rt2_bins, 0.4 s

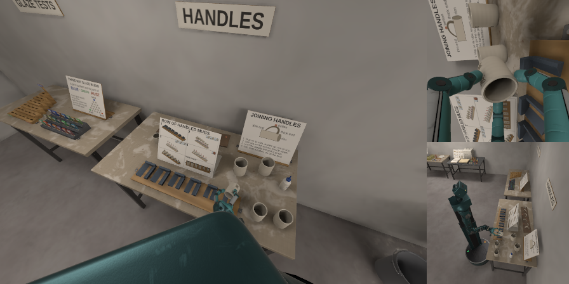R 248 348 117, 64 67 -37, -61 16 -78, 57, tips 0 -37 152, 33 19 152, -31 18 152. Base. Head 70 48. Camera 57 74 884, 23 63 -74, 94 -34 0

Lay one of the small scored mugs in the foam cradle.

0 113 113 117 69 87 170 183 128 127 128 128 129 128 128 129 128 128 128 128 128 128
